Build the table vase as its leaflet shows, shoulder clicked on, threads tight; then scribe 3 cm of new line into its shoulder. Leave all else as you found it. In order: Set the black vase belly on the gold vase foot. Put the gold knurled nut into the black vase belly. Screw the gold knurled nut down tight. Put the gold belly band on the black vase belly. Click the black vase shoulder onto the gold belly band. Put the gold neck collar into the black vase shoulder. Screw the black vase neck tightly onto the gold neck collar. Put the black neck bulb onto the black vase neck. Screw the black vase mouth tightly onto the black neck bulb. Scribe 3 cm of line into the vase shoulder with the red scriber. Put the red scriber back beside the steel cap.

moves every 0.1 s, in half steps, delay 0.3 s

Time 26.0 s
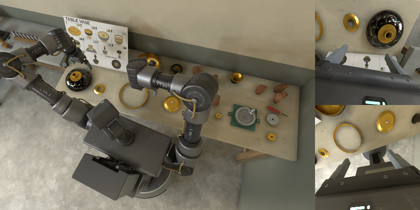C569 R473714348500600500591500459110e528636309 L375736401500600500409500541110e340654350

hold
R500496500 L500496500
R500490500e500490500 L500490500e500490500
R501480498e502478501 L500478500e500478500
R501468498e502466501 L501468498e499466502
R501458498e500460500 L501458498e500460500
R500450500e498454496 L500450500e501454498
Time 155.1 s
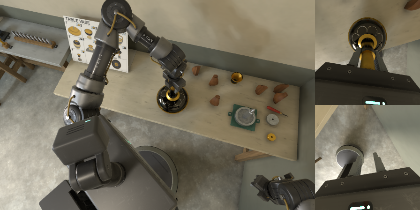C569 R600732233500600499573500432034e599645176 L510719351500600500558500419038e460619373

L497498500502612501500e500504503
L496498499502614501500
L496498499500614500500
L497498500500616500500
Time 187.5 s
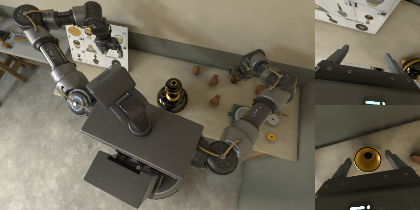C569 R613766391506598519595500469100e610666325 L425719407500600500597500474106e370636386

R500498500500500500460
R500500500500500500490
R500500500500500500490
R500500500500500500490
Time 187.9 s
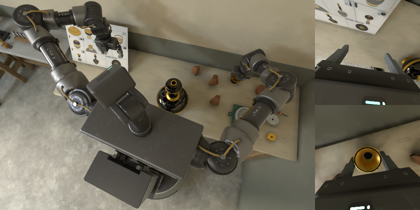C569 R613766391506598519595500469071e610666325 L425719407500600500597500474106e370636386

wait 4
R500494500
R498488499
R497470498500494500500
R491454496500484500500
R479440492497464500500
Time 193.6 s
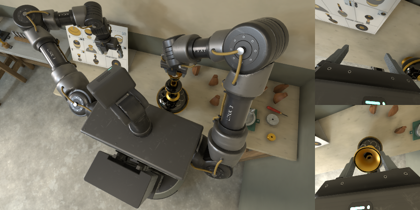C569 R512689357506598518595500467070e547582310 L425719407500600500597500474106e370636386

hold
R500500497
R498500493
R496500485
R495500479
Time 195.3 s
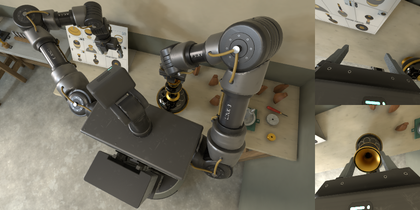C569 R510694352507598519595500468070e546583312 L425719407500600500597500474106e370636386

R500502500500500500514
hold
hold
hold
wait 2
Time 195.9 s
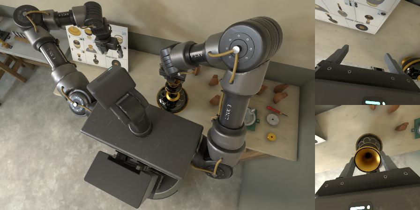C569 R510694352507598519595500468075e546583312 L425719407500600500597500474106e370636386

R501500498496500502500
R501500498492500504500e508502503
R500500497486500505500
R498500496480500507500
R498500496477500508500
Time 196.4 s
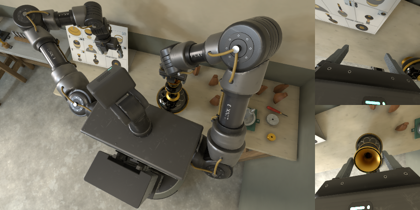C569 R510694352506598518595500468084e546584312 L425719407500600500597500474106e370636386

R500500497481500506500
R500500497488500503500
hold
hold
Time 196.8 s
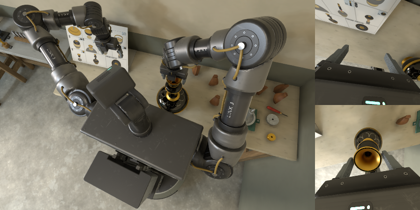C569 R510694351501600504595500468084e551586316 L425719407500600500597500474106e370636386

R500498500
hold
R502500501500486500500
R500500500500460500500
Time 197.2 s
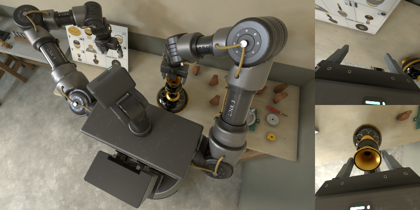C569 R510694351500600500595500468084e551587316 L425719407500600500597500474106e370636386

R500500500500454500460
R500500500500474500460
R501500498500492500460
R500500500500500500490
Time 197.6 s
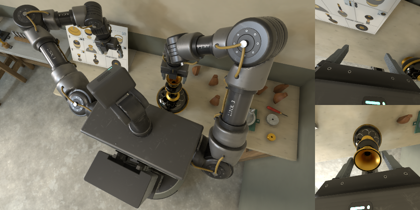C569 R510694351500600500598500480084e551587316 L425719407500600500597500474106e370636386

R500500500500524500490
R500500500500568500490e506504502
R500500500500600500500
R500500500500612500500
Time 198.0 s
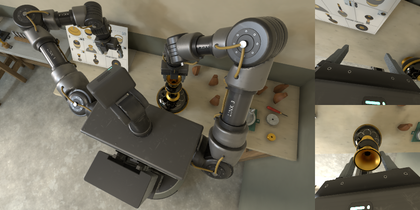C569 R510694351500600500600500492071e551586316 L425719407500600500597500474106e370636386

R500500500500614500500e511508508
R498500499500614500500
R498500499500614500500
R500500500500614500500e511508508
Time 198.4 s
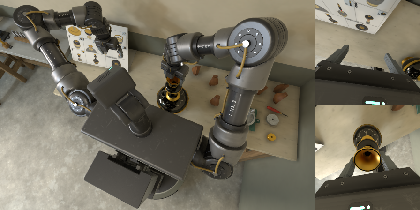C569 R510694351500600500577500436070e553588317 L425719407500600500597500474106e370636386

R500500500500614500500
R498500499500614500500
R500500500500614500500e511510508
R500500500500612500500
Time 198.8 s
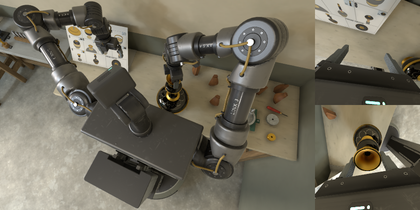C569 R510694351500600500507500400070e555590319 L425719407500600500597500474106e370636386

R498500499500614500500
R500500500500614500500e510508510
R500500500500614500500
R500500500500614500500
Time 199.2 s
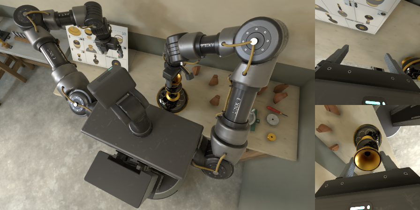C569 R510695351500600499432500426070e557592321 L425719407500600500597500474106e370636386

R500500500500612500500e510510507
R500500500500612500500
R500500500500614500500
R500500500500614500500e507510508
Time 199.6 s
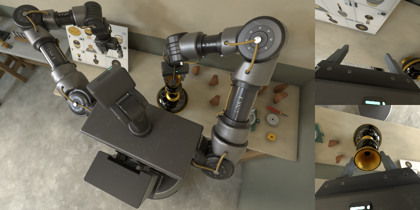C569 R510695351500600500400500499070e560594323 L425719407500600500597500474106e370636386

R500500500500614500500
R500500500500614500500
R500500500500614500500e507510508
R500500500500614500500
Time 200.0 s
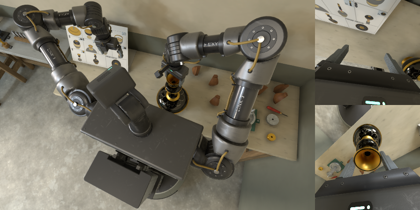C569 R510695351500600500430500571070e562596325 L425719407500600500597500474106e370636386

R500500500500612500500
R500500500500614500500e507510508
R500500500500614500500
R500500500500614500500
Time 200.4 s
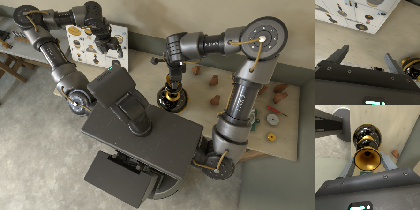C569 R510695351500600500504500600070e563598326 L425719407500600500597500474106e370636386

R500500500500590500500e505508504
R500500500500546500500
hold
hold
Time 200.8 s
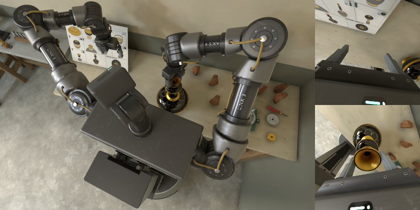C569 R510695351500600500575500566070e564601328 L425719407500600500597500474106e370636386

hold
R500500500500500500513
hold
hold
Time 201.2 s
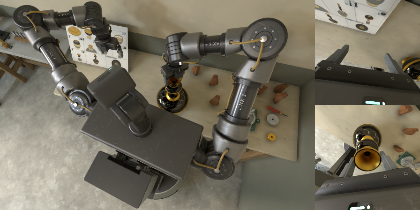C569 R510695351500600500587500549071e564601328 L425719407500600500597500474106e370636386

hold
R500500497500476500500
R500500497500434500500
R500498500500400500500e496488492
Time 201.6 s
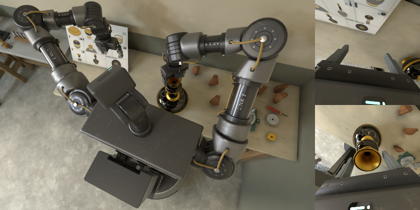C569 R510695351500600500587500549084e564601328 L425719407500600500597500474106e370636386

R500498500500388500500
R501500498500388500500
R501500498500388500500e494488491
R502500501500388500500
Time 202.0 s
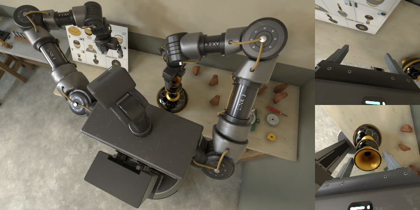C569 R510695351500600500552500585084e564600328 L425719407500600500597500474106e370636386

R500500500500388500500
R500500500500388500500e491488491
R500500500500388500500
R501500498500388500500
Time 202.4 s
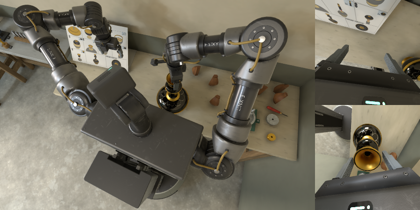C569 R510695351500600500476500597084e563598326 L425719407500600500597500474106e370636386

R498500499500386500500e491488491
R500500500500388500500
R500498500500388500500
R500498500500388500500e493488490
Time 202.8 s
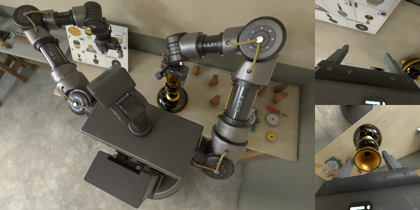C569 R510695351500600500413500550084e561596325 L425719407500600500597500474106e370636386

R501500498500388500500
R501500498500388500500e491488489
R500500500499388502500
R502500501500388500500e490488490
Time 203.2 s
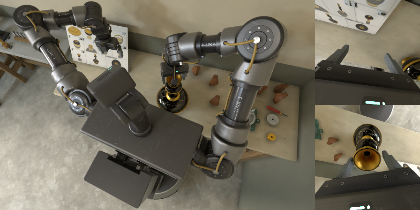C569 R510695351500600500404500472084e559594323 L425719407500600500597500474106e370636386

R500500500500390500500
R501498498500388500500
R501500498500388500500e488488489
R500500500500388500500
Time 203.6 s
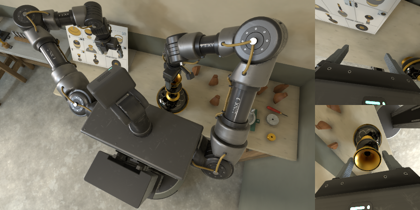C569 R510695351501600500453500411084e557592321 L425719407500600500597500474106e370636386

R500500500500388500500
R500500500499388502500e490490490
R500500500500388500500
R500498500500388500500
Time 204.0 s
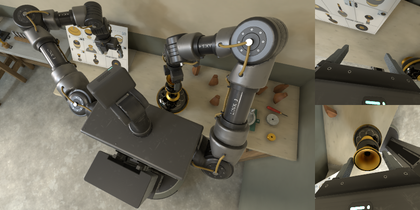C569 R510695351501600500531500405084e554589319 L425719407500600500597500474106e370636386

R500498500500388500500
R500500500500412500500
R500500500500454500500
R500500500
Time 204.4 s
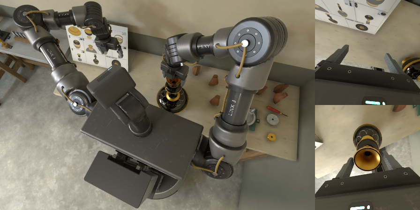C569 R510695351500600500590500456084e552588317 L425719407500600500597500474106e370636386

hold
R501500498500502500460
R501500498500502500460
R500500500500500500460
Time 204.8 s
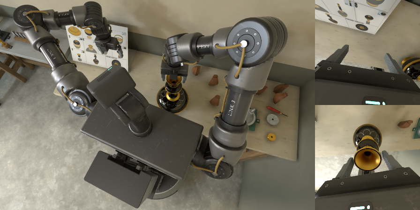C569 R510695351500600500599500485084e551587317 L425719407500600500597500474106e370636386

R500500500500500500490e494496495
R500500500500524500490
R500500500500568500490
R500500500500600500500 L500500500
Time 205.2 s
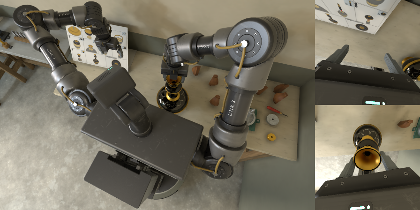C569 R510695351500600500599500485071e552587317 L425719407500600500597500474106e370636386

R500500500500612500500e510508507
R500500500500612500500
R500500500500612500500
R500500500500614500500e513508509
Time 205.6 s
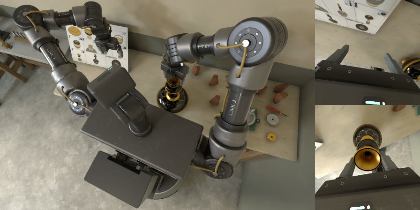C569 R510695351500600500579500439071e552588317 L425719407500600500597500474106e370636386

R500500500500614500500
R500500500500614500500
R501500498500614500500e511508508
R501500498500614500500
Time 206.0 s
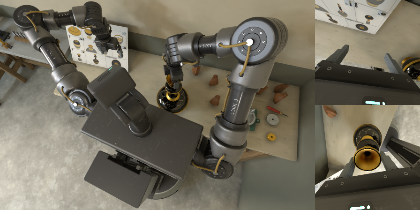C569 R510695351500600500510500401071e555590319 L425719407500600500597500474106e370636386

R501500498500614500500
R501500498500614500500e510510507
R501500498500614500500
R501500498500614500500
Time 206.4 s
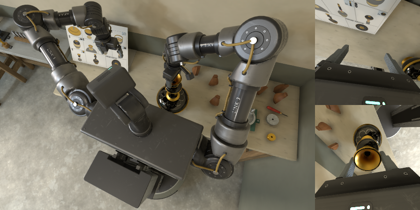C569 R510695351500600500427500431071e558592322 L425719407500600500597500474106e370636386

R500500500500612500500e509510509
R498500499500612500500
R500500497500614500500
R498500499500614500500e508510506
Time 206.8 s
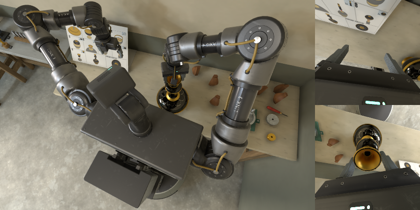C569 R510695351500600500400500495071e560594323 L425719407500600500597500474106e370636386

R498500499500614500500
R498500499500614500500
R498500499500612500500e509510509
R498500499500614500500
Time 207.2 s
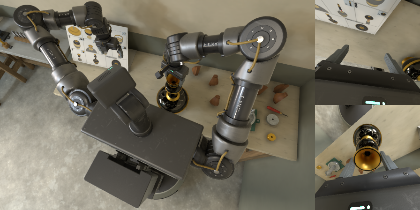C569 R510695351500600500428500569071e561596325 L425720407500600500597500474106e370636386

R498500499500614500500
R498500499500614500500e507508508
R498500499500614500500
R498500499500614500500
